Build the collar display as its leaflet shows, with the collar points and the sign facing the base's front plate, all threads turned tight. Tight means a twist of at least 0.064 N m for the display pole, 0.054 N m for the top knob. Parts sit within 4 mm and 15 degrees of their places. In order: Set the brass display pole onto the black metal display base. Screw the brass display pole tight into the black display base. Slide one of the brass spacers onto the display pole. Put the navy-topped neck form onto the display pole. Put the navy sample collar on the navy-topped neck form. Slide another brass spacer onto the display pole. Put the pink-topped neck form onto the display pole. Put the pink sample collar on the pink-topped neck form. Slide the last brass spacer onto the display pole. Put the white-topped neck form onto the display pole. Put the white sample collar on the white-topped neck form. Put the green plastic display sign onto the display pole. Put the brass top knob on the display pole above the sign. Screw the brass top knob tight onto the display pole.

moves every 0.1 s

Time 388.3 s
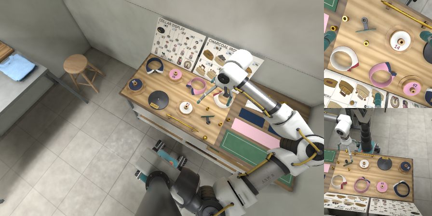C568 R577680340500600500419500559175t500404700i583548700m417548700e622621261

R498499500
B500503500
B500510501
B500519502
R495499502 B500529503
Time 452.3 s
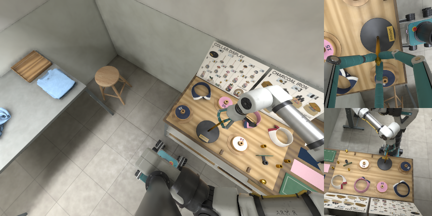C568 R587687302500600500402500480006t500491699i510502699m494507698e624598223

R498498499500509500500i466492485m520476487
R498498499500514500500e501501497
R498498499500516500500
R498498499500517500500t501522491i466493485m519475486
R498498499500517500500
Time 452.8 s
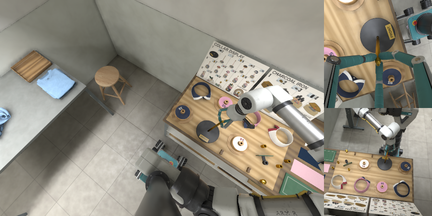C568 R587687302499600500400499498006t500491699i509503699m494507698e623597223

R498498499500515500500
Rt501522491i467494485m519473486
hold
Rt501522491i467495485m519472485
hold
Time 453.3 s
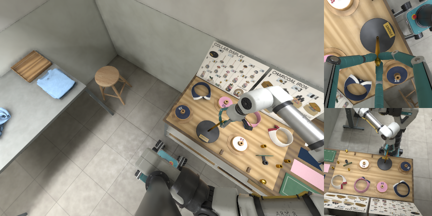C568 R587687302499600500401499511006t500491699i508502699m494507698e622596222

Rt501522491m519471485
hold
Rt501522491i466496485m518470485
R498497500
hold
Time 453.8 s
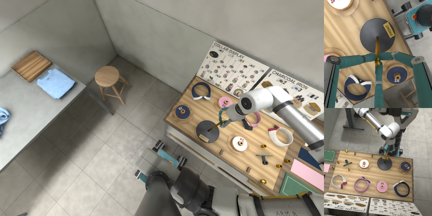C568 R587687302499600500401499511005t500491699i508503699m493507699e622596222

Rt501522491i466496485m518469485
hold
hold
R498497500500506500500
R498498501501510499500t500515494i481481488m525504492
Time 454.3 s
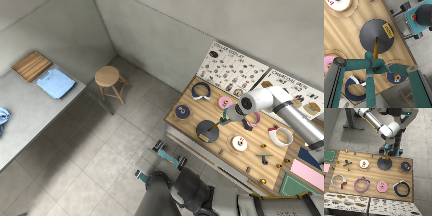C568 R587686302499600500401499513022t500508692i480505688m505478687e622596223

R499499503501509499500t500507498i499483498m515511499
Rt500506499m513510500
R499499504500502500500t500506499i503487501m514507499
Rt500507498
Rt500497503i514493507m503513504
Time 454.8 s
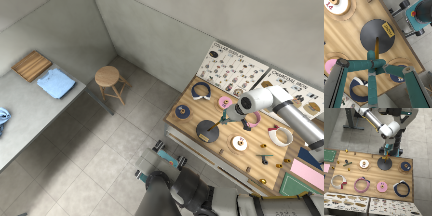C568 R587686303500600500402500520025t500511693i475501688m507481690e621595224

Rt500490505i521502510m492515507
R499501503t500483506i526505511m488517508
Rt500472506i537511511m479522507
Rt500466506i542513510m475525506
Rt500467505i543513509m473529506
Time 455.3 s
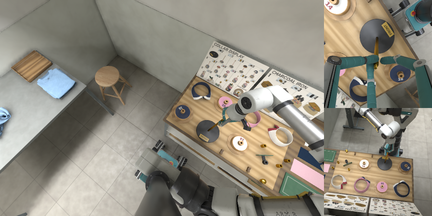C568 R587686303500600500402500521020t500484699i511512699m484499698e622595224

Rt500471503i523503502m479528505
Rt500492500i507499500m496510500
Rt500500501m503503500
Rt500504500
Rt500503500i499500500
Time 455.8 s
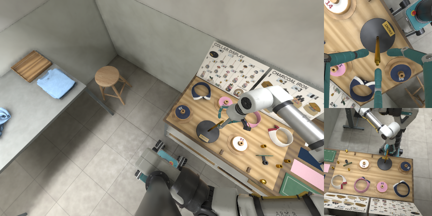C568 R587686302500600500402500521042t500473700i524513699m477514699e622595223

Rm501499500
hold
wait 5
R499500500500482500500t500505500i496497500m504498500e508510499
R499500500500464500500
R499500500500451500500t500505500i496498500m504498500e513518500
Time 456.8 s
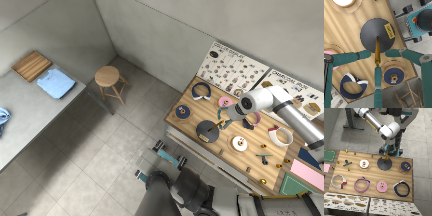C568 R587687302500600500400500503033t500478699i520511699m480512699e623597223

R498499500500447500500t500505500i496498500m504498500
R498499500500447500500i496498500m503498500e511518501
R498499500500450500500t500502499i497498499
R499499500500465500500t500509497i488493496m512493496
R499499500500481500500t500502500i498499500m502499500
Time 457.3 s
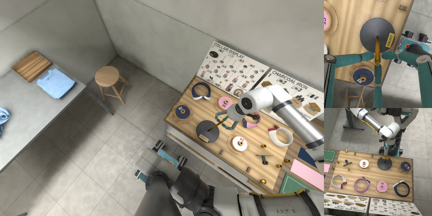C568 R587687302499600500426499433012t500487697i510506697m490506697e627603224

Rt500507498i491495497m509495497
Rt500495502i506503502m495503502
Ri505503502
Rt500499501i500500501m500500501
Rt500512496i485491495m515491495
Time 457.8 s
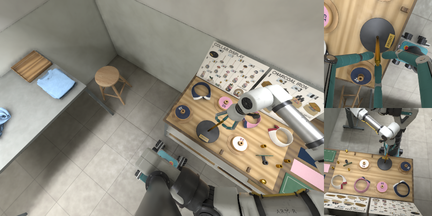C568 R587687302499600500428499431016t500485699i512507699m488507699e627603224

Rt500502500i499500500m500499500
Ri503502501m497502501
Rt500505499i492496498m508495498
Rt500515494i480488491m521488491
Rt500521491i473484487m527484487
hold
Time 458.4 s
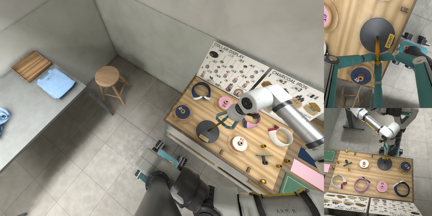C568 R587687302499600499428499431006t500490698i507505698m492505698e627603224

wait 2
Rt500518493
hold
R498498500501501499500
R498498500501507499500
R498498500500513500500
R498498500500517500500e500499497
R498498500500518500500
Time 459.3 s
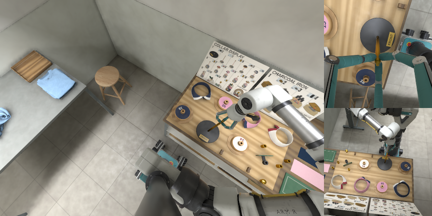C568 R587687302499600500418499442006t500490698i508504698m493506698e626602223

R498498499500519500500
R498498499500519500500t500515495i478490490m519485490
R499498500500519500500t500511496i481493492m514486492
R499498500500519500500i481494492e500499497
R499498499500519500500i480495492m513486493
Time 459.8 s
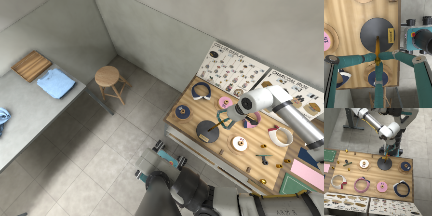C568 R587687302499600500405499468007t500489698i509502698m494506698e625600223

R498498499500518500500t500513495i478494491m514484491
R498498499500513500500t500514495i477494491m516483491
Rm516482491
Rt500516494i474494489m518480489
Rt500519493i472492487m520478487
Ri472493487
Rm520477487
hold
Ri471494488m519476487
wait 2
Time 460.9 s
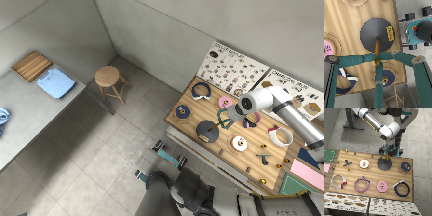C568 R587687302499600500402499481006t500490698i508502698m493506698e624599223

R499497500500506499500i471495487m519475486
R499497500500511499500
R498498500500510500500
R498498500500506500500t501518493i470496487m518473486
hold
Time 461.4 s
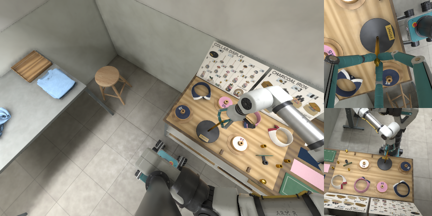C568 R587687302499600500400499491005t500490698i507502698m493507698e624598223

Ri471498488m518472486
hold
R499498501500501500500
R499498501500506500500t501518493i471499488m518471486
R499498501500511500500e501501498
Rt501518493i471500488m517470486
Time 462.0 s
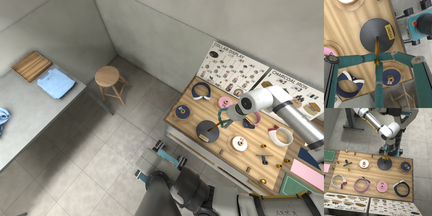C568 R587687302499600500400499497005t500490698i507501698m493507698e623597223

R499498501500506500500
hold
hold
Rt501518493i470502488m517469485
Rt501514495i481495492m517481490
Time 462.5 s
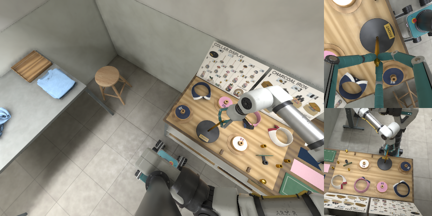C568 R587687302499600500400499502005t500490698i507502698m493507698e624597223

Rt500505498i492500497m504492497
R499498500t500500499i504497501m500501500
Rt500499500i505497501m499502500
Rt500499500i505497501m499502500
Rt500498500i505497500m498502500
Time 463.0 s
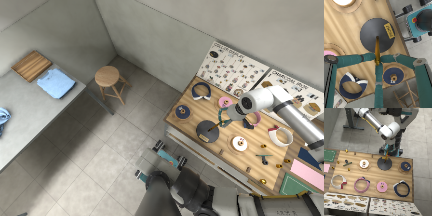C568 R587687302499600500400499503010t500487698i506508698m491508698e624597223

Rt500494500i510499500m495503500
Rt500488501i517504501m489505501
Rt500489501i514507501m488505501
Rt500493501i508506501
Rm495501500
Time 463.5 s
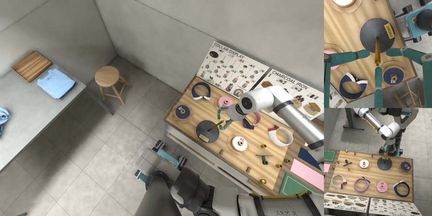C568 R587687302499600500400499503037t500475699i523512699m480513699e623597223

Rt500498500m498500500
Rt500499500
hold
R498497500
R498487500
R500476499
R508471498500501500500
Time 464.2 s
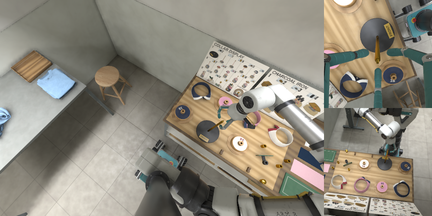C568 R587683302499600500400499502042t500473699i524513699m477514699e623596222

R518477496500504502500e506506482
R534496494500507504500e514519478
R547516492501509505500e520529474
R555530490501510506500e522535472
R557534489501511506500e520535472
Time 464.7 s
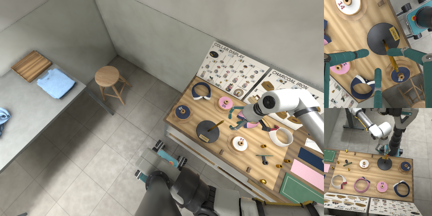C568 R602683300493600501401493512042t500473699i524513699m477514699e628603212

R557535488501512506500e518536474
R556535487501512505500e515534474
R556535485501511505500e513534475
R555535483502511505500e511534476
R555535482502511505500
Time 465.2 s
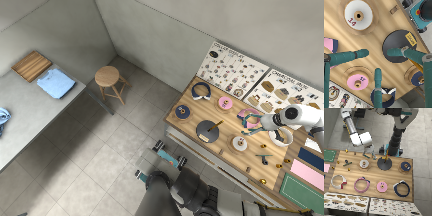C568 R626699294484599505406483529042t500473699i524513699m477514699e634618202

R554536480502511505500
R554536479502511505500
R554536479503512505500
R553536479503512505500
R553535479503511505500e503517494
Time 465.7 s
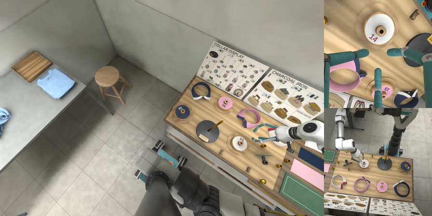C568 R650715286477596512414474544042t500473699i524513699m477514699e636629195

R553536479503511505500e503513501
R553535479503511504500e503510506
R552535479503511504500e504508514
R550533480503511504500e505510519
R542526483503509503500e504510518
